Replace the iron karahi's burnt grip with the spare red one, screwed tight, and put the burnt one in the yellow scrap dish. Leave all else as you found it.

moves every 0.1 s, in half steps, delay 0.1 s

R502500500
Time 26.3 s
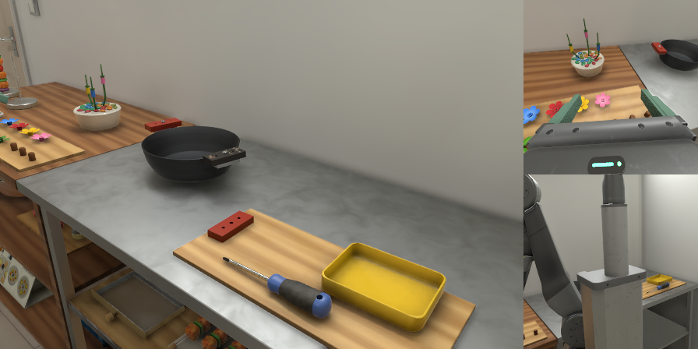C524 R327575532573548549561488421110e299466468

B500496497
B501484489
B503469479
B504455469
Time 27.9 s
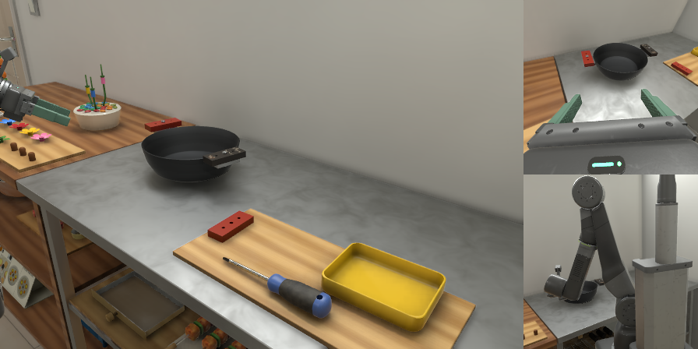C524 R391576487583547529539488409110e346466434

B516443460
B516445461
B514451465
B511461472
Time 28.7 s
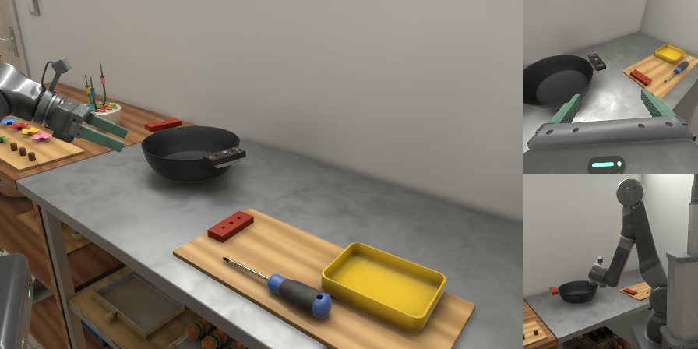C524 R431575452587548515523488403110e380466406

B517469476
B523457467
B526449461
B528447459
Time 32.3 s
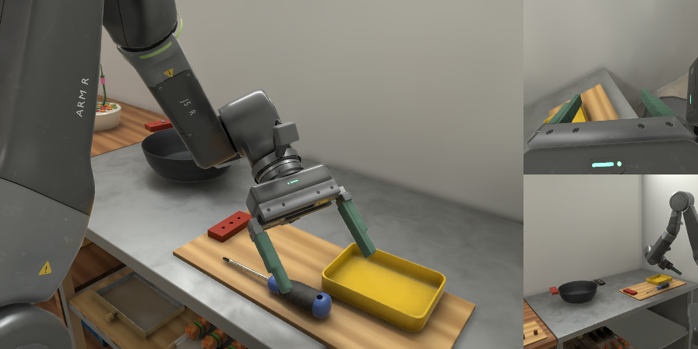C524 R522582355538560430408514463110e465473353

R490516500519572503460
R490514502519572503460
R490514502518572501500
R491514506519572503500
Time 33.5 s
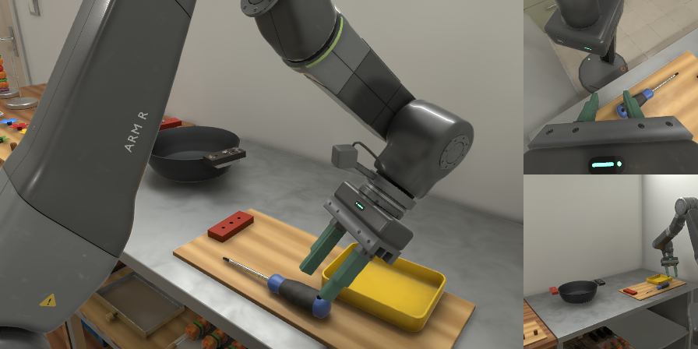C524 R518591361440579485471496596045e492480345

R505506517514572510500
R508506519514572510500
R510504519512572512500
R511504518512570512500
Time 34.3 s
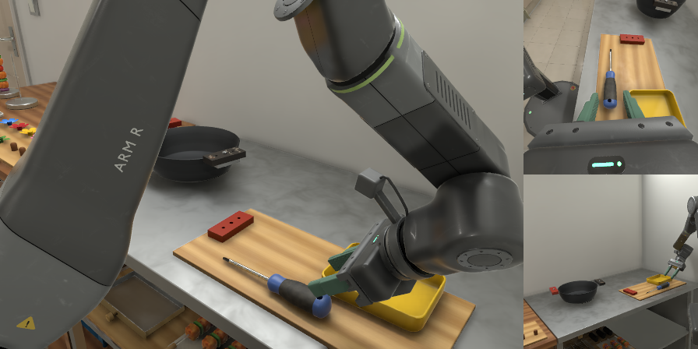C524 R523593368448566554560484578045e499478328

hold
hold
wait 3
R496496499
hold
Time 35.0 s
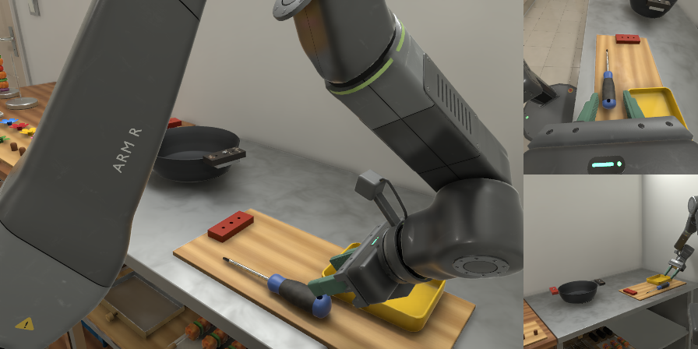C524 R523594368449566556562483576045e499478327

hold
hold
R494514503
R489530508
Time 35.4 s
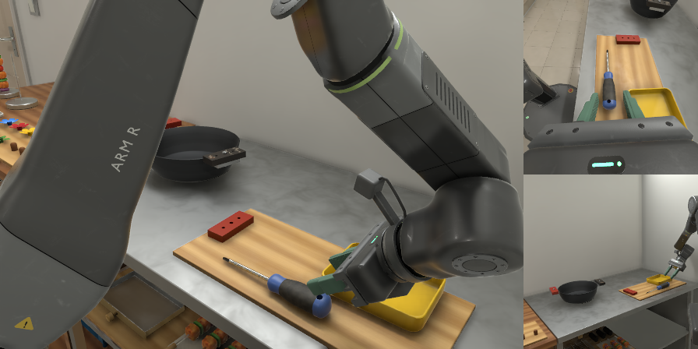C524 R522593368449566556562483576045e498478327

R486540513
R486544513
R488542510
R489536506
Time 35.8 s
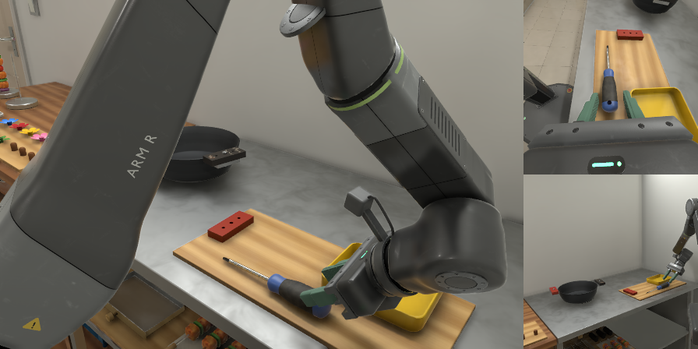C524 R520601371449566556562483576045e503481331

R492524503
R496516501
R498508500
hold
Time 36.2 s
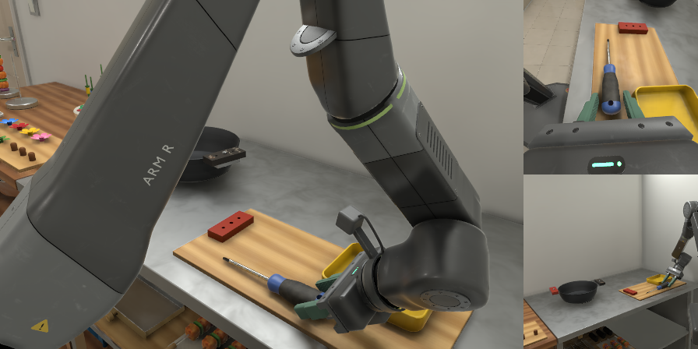C524 R519607372449566556562483576045e506485333

hold
R498498498498502500460
R498498498498502500460
R498498498500500498460
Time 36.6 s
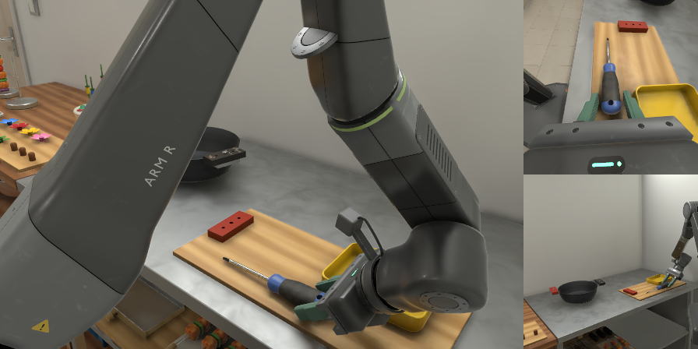C524 R519608372450566556563484576045e506485333

hold
R498498498500500500490
R498500498500500500490
R498500498500500500490
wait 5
R498484500502498498500
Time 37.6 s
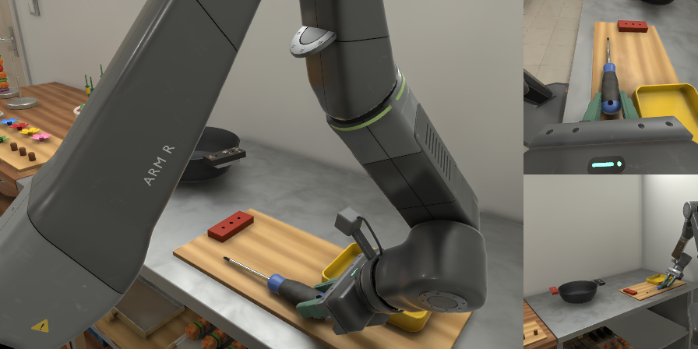C524 R519608372450566556563484576033e506485333

R495466507503494495500
R489448520510482490500
R482440536517470483500
R475436553526458473500
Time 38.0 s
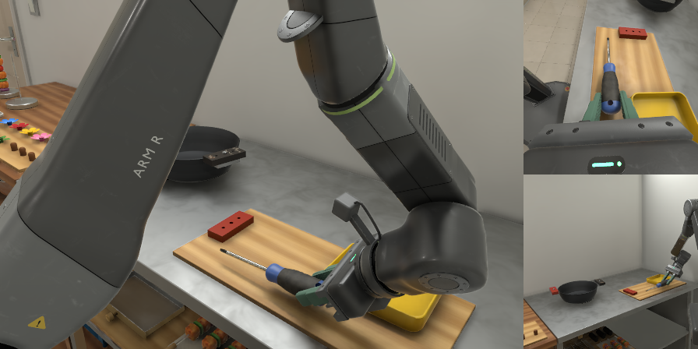C524 R518602374449567555557479579033e501481333

R472434568533448468500
R471436576534444463500
R476440580536444463500
R479442583536444463500
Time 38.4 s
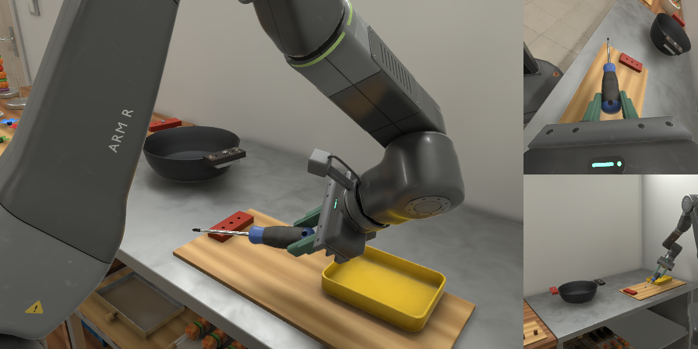C524 R513588388446568550519452586033e490475336

R483444584536444463500
R483444586536446461500
R481446585536446461500
R481444583536446463500
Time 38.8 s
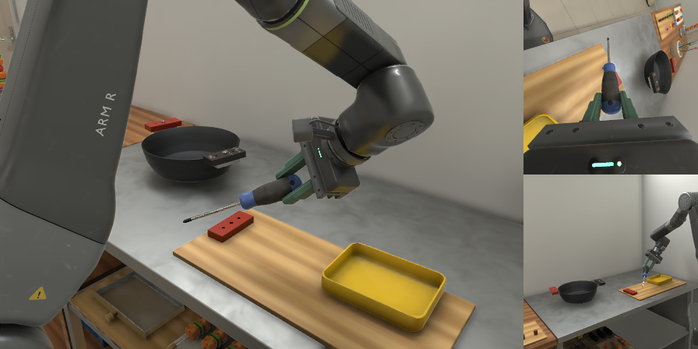C524 R510578404446571545475435572033e481473341

R481442583538446463500
R481442583538446461500
R479442583536446461500
R479442583536446463500
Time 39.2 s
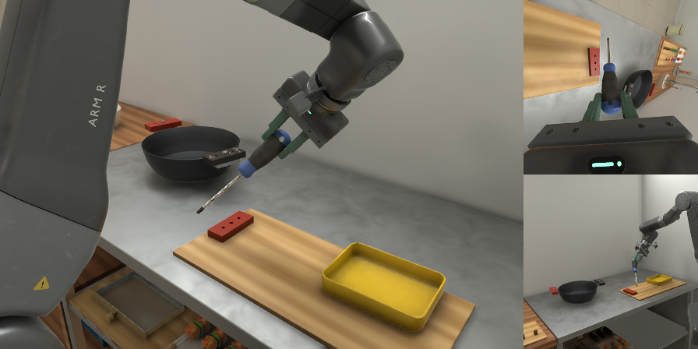C524 R505565425450575543429436529033e475473345

R481442585536446463500
R481442585536446463500
R481442585536448461500
R481444585536450463500
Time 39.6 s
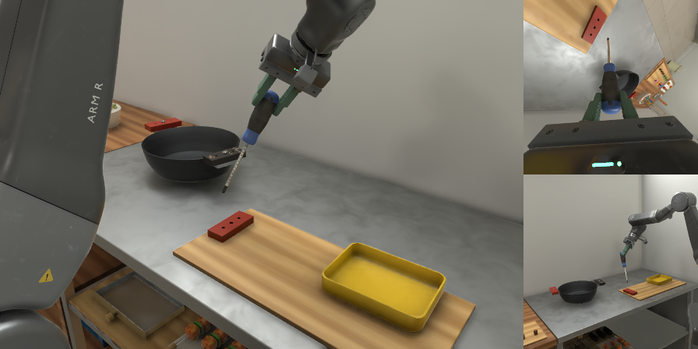C524 R501553443454578543411458481033e471474351

R483444582536450463500
R484452570531456468500
R485460552524466473500
R489476528516482485500
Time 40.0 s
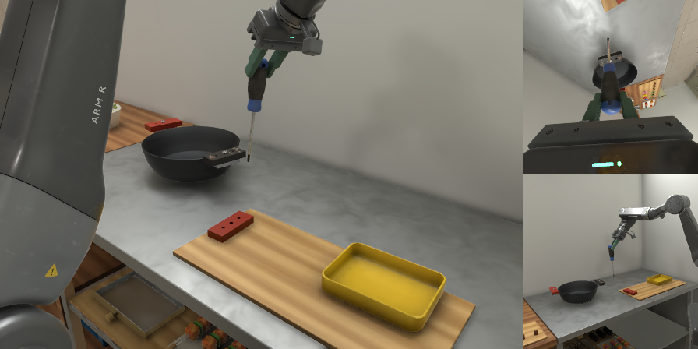C524 R498542461459579546418491443033e469477358

hold
R500498498
hold
hold
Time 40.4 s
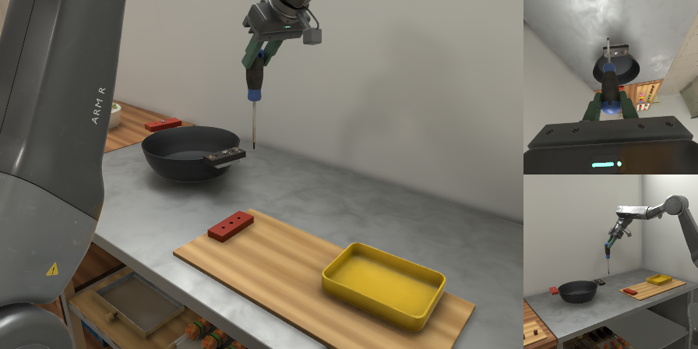C524 R496539465460578548423500436033e468477359

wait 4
R501498496
hold
hold
hold
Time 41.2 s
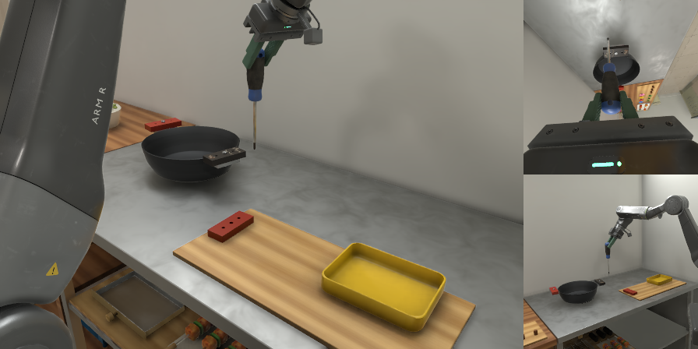C524 R497539464460578548423500436033e468477359

R485500507500498500507
R471504518
R458506526500500500500
R450506529
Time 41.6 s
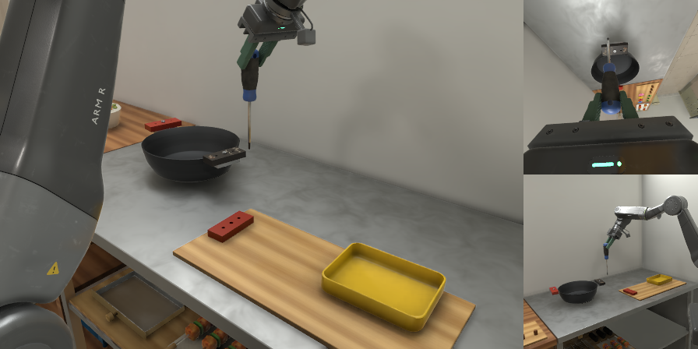C524 R493540467460578547423500436033e468478360

R448506528
R450508527
R459510522
R472512515
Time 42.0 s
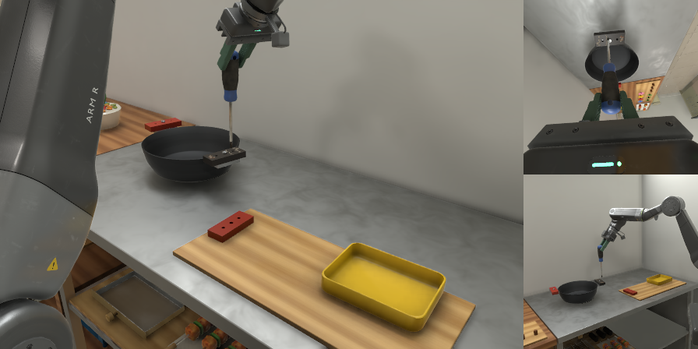C524 R482542474460578548423500436033e464479363

R487514506
R496514501
R500512498
R500508498
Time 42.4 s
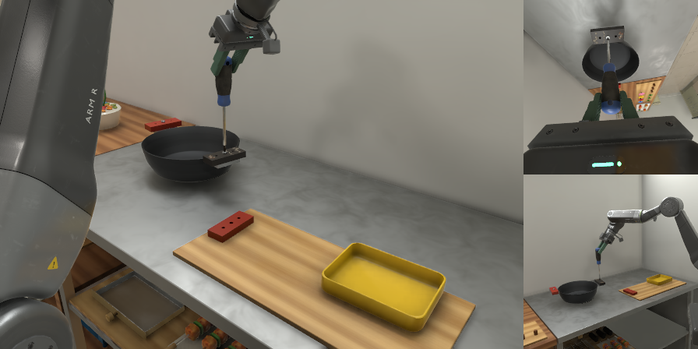C524 R480545476460578548423500436033e462479365

hold
hold
R500504498488500490508
R499504496476500482500
R498504498471500477500
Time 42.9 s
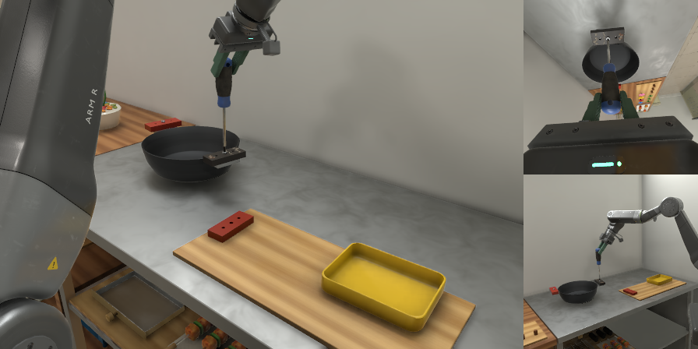C524 R480545475462580546423500436033e462480366

R501504496473500474500
R501504496473500474500
R501504496471502477500
R501504496471502477500
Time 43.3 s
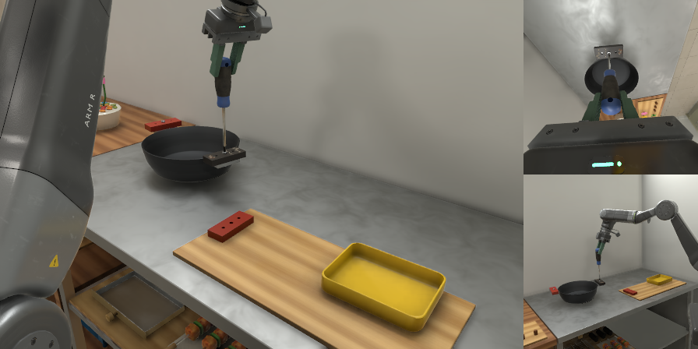C524 R479546475476593528423500436034e458484372

R501504496471500475500
R501504496471500475500
R501504496473500476500
R501504496481500485500
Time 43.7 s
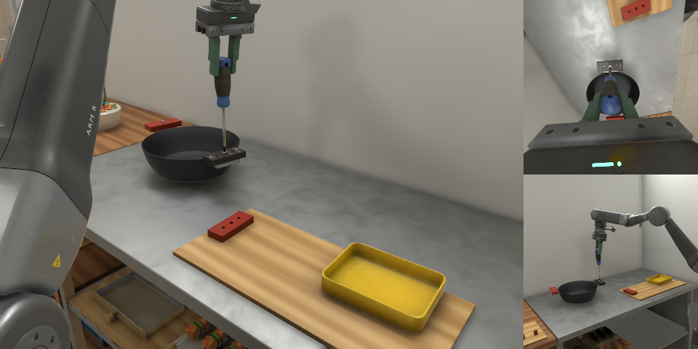C524 R480546475493599509423500436034e455491381

R501504496490500492500
hold
hold
hold
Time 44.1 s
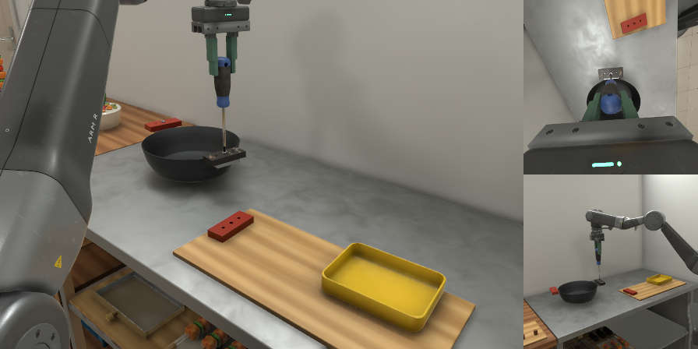C524 R480546475500600500423500436033e453495386

R502504498498462500490
R502504498498432500500
R502504498500448500500
hold
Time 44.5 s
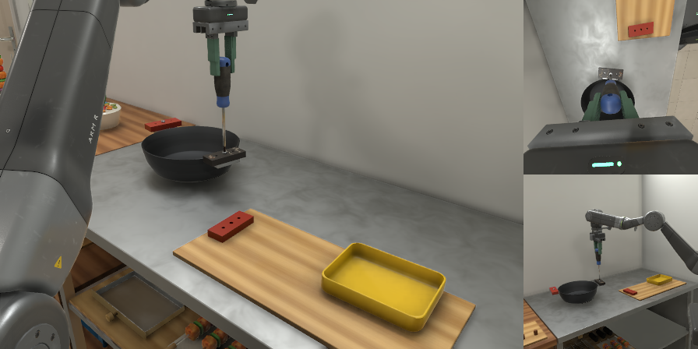C524 R480546475500600500441500420033e453496386

R500504498500496500500
hold
hold
hold
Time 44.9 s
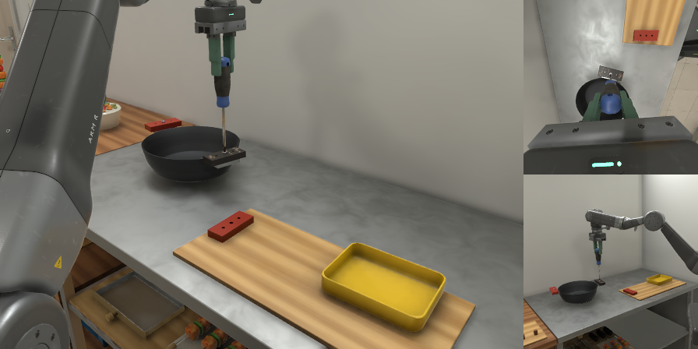C524 R480546475500600500448500415033e453496386

R502504498500462500500
R502504498500424500500
R502504498500408500500
R500504498500406500500
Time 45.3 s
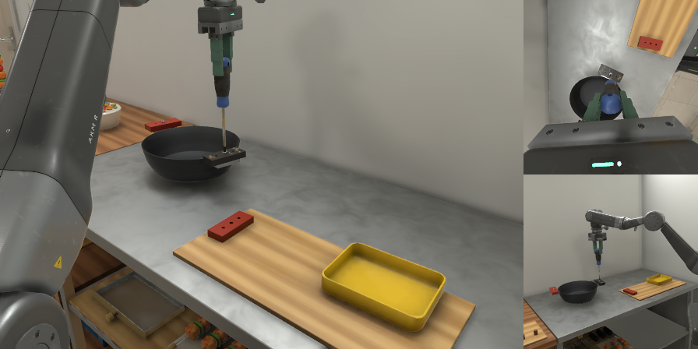C524 R480546475500600500472500404033e453496386

R500504500500406500500
R500504500500406500500
R500504498500406500500
R500504498500406502500
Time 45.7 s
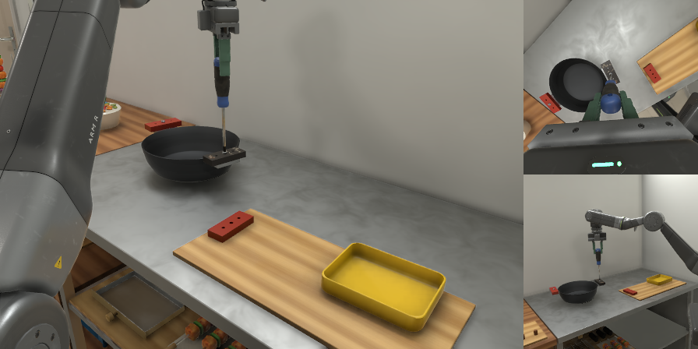C524 R480546475500600500539499408033e453496387

R500504498500406502500
R500502498500412502500
R500496498500444500500
R500490498500486500500
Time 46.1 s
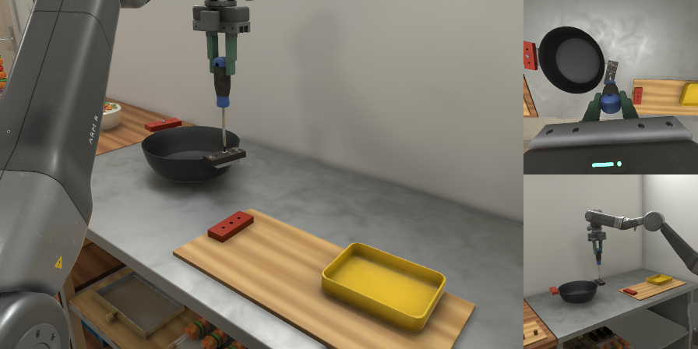C524 R480546475500600500588500452033e453496387

R501488496502540500500
R501492496502582500500
R501496496500602500500
R502498498500606500500
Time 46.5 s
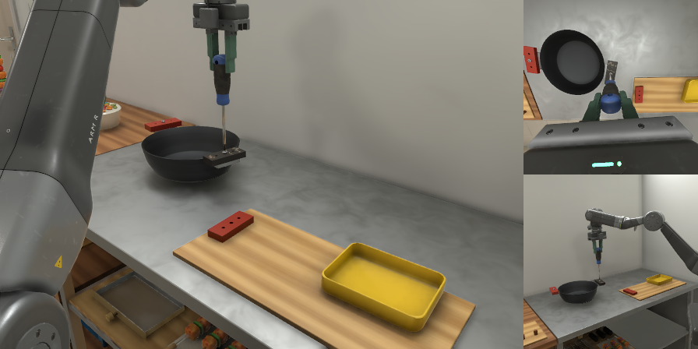C524 R480544475500600500575500434033e453496386

R502498498500606500500
R499498496500606500500
R499498496500606500500
R499498496500606500500
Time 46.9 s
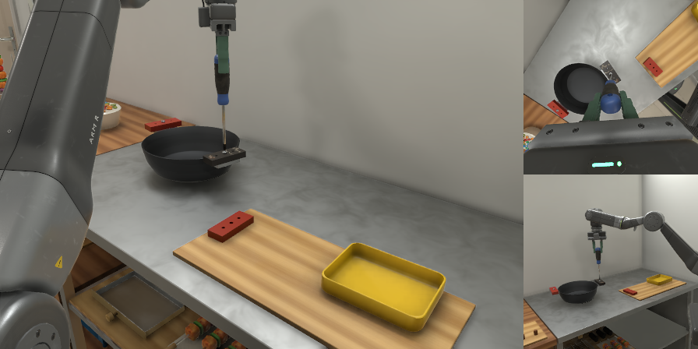C524 R480545475500600500507500400033e453496387

R499498496500606500500
R499500496500606500500
R500498498500606500500
R500498498500606500500
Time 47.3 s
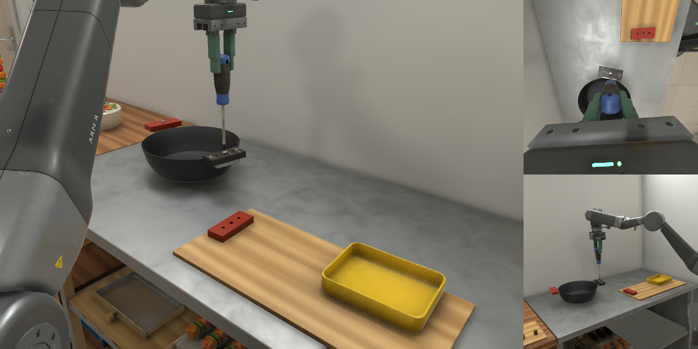C524 R479545475500600500435500424033e453496386

R499498496500608500500
R499498496500608500500
R499498496500606500500
R500500498500606500500
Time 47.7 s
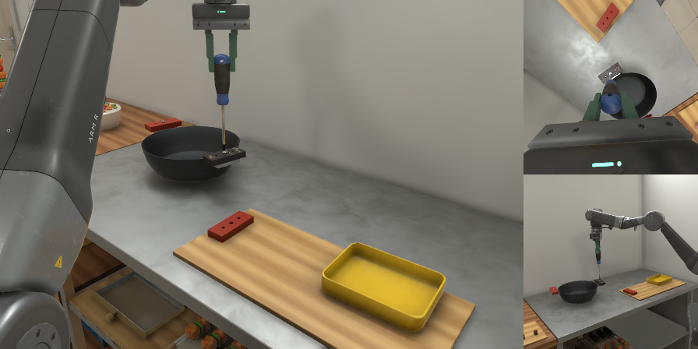C524 R479544475500600500400500493033e453496386

R500498498500606500500
R500498498500606500500
R500498498500606500500
R500498498500608498500
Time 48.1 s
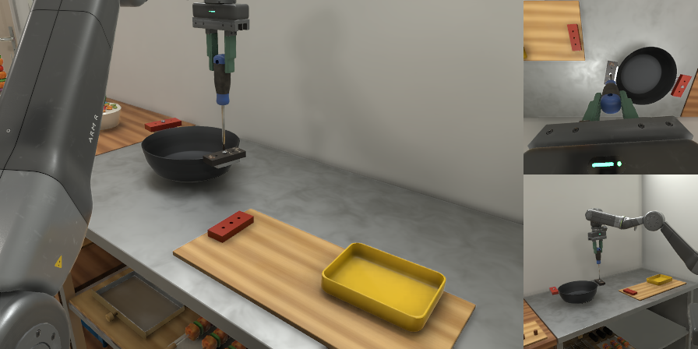C524 R479545475500600500424500565033e453496386

R500498498500608498500
R500498498502606500500
R502498498502606500500
R502498498500600500500
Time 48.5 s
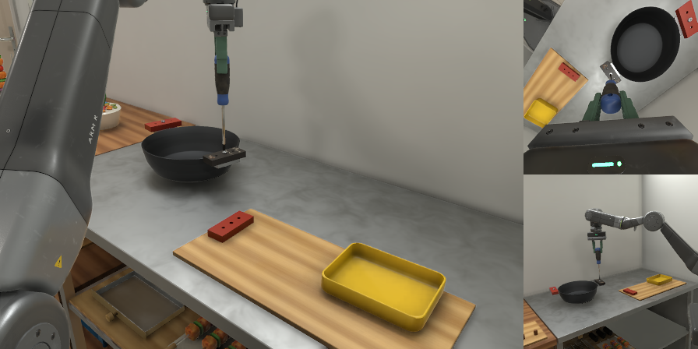C524 R479545475500600500493500600033e453496386

R502506498500564500500
R500512498
R499508496
hold
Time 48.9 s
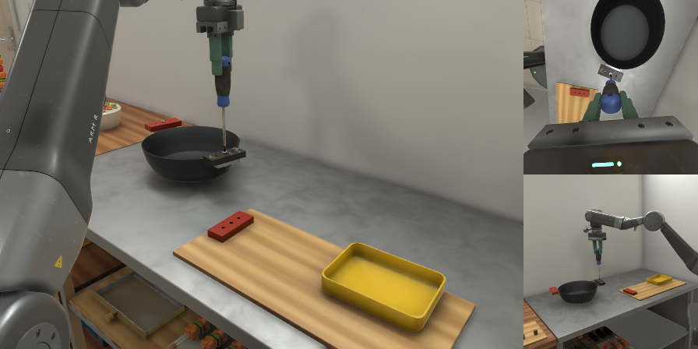C524 R479546475500600500539500592033e453496386

hold
R500502498498456502500
R500502498500412502500
R499502496500394502500
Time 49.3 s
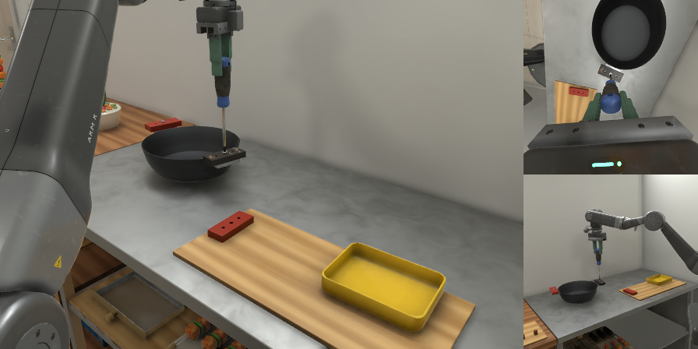C524 R479546475501600500529500596033e453496386

R499502496500392500500
R500502498498392500500
R502502498498392500500
R502502498500390502500
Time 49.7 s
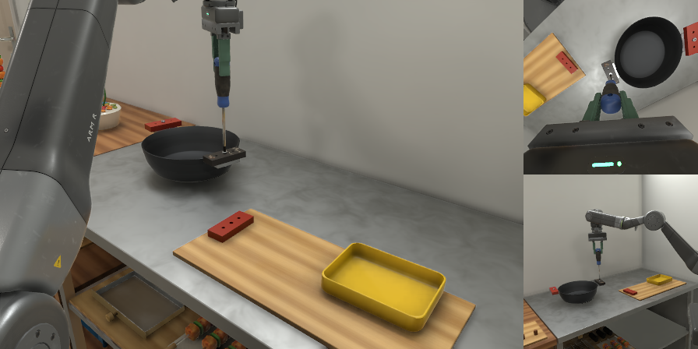C524 R479546475501600500454500589033e452495386

R501502496500390502500
R502502498500392500500
R500502498500392500500
R502502498500392500500
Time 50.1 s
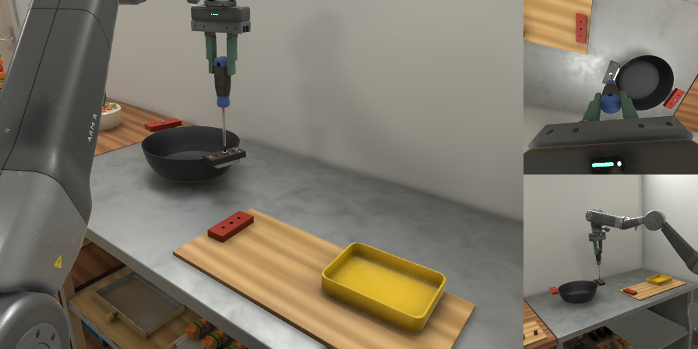C524 R479546474500600500405500530033e453495386

R502502498500390500500
R502502498500390500500
R500502498500392500500
R500502500500392500500
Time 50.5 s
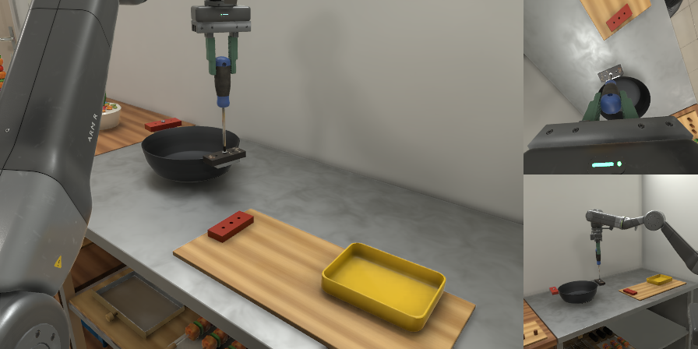C524 R480546474500600500412500453033e453495386

R500502500500392500500
R500502500500390500500
R500502498500390500500
R500502498500392500500
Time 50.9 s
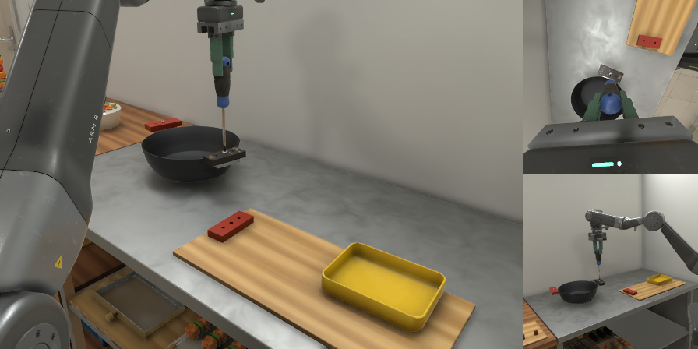C524 R480546475500600500470500405033e453496386

R500502498500392500500
R500502498500392500500
R500502498500392500500
R500502500500390502500
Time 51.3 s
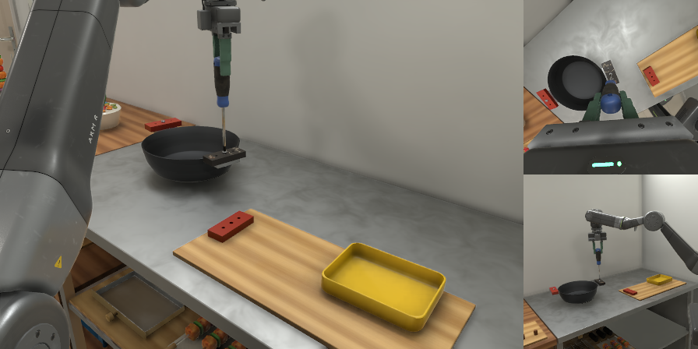C524 R480546475500600500546500411033e453496386

R500502500500398502500
R500496498500434500500
R500490498500482500500
R500488498502538500500
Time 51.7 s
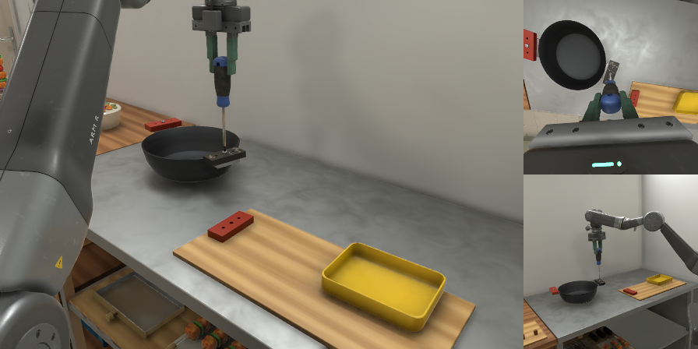C524 R480546475500600500591500458033e453496387

R501494496502582500500
R501498496500602500500
R501498496500606500500
R502498498500606500500
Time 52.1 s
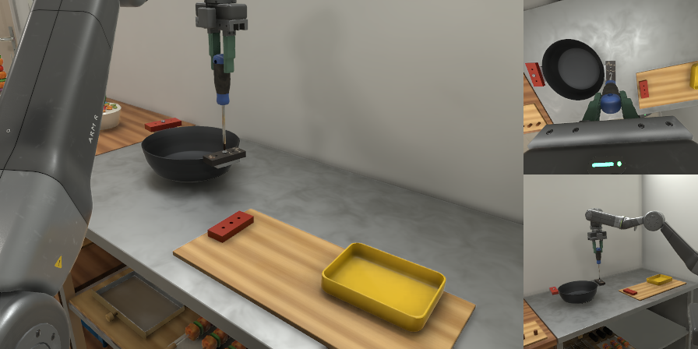C524 R480544475500600500561500421033e453496386

R499496496500606500500
R499498496500606500500
R499498496500606500500
R499498496500606500500
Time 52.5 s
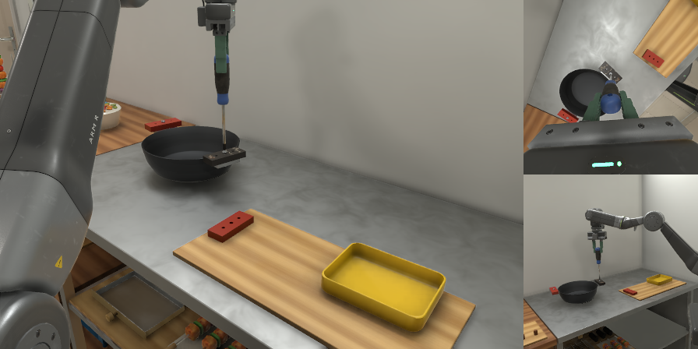C524 R480544475500600500498500400033e453496386

R500498498500606500500
R500498498500608500500
R499498496500608500500
R499498496500606500500
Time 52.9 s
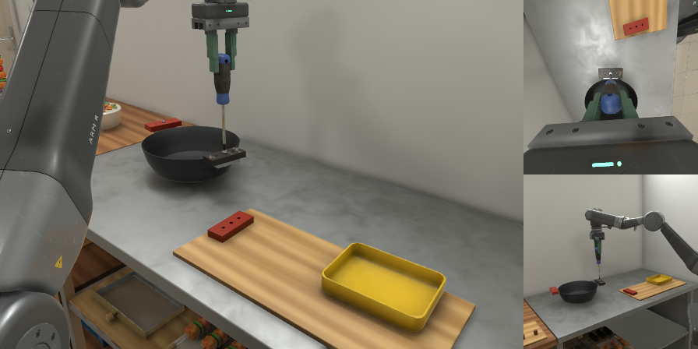C524 R480544475500600500421500438033e453496386

R499498496500606500500
R500500498500606500500
R500498498500606500500
R500498498500606500500
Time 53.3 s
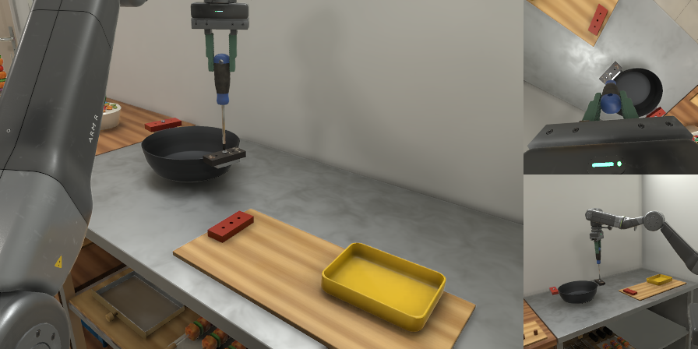C524 R479544474500600500400500502033e453496386

R500498498500608500500
R500498498500608500500
R500498498500606500500
R500498498500606498500
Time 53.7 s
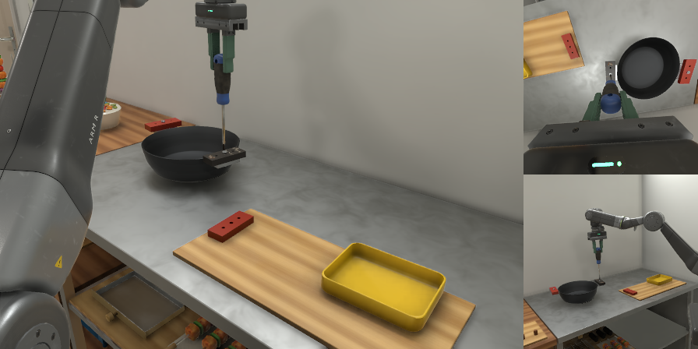C524 R479544475500600500439500579033e453496386

R502498498500606498500
R500498498502606500500
R502500498502600500500
R502506498500564500500
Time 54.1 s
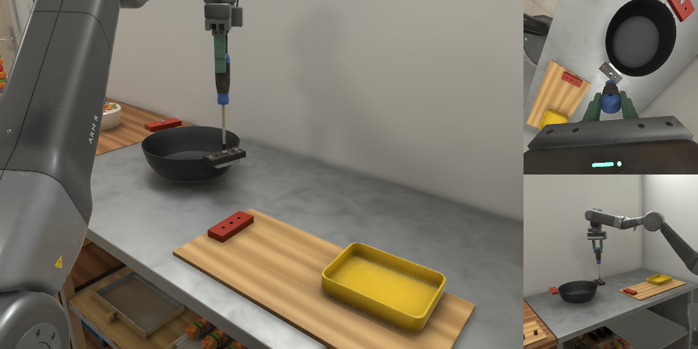C524 R479544475500600500512500599033e453496386

R500512498500524500500
hold
R499502496
hold
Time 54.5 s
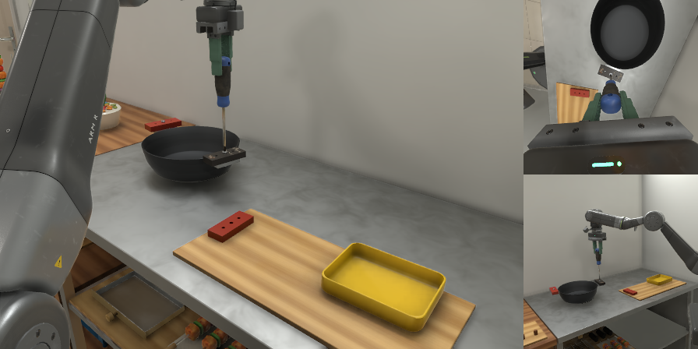C524 R479546475500600500540500592033e453496386

hold
R500502498500456500500
R500502498500412500500
R502502498500394500500
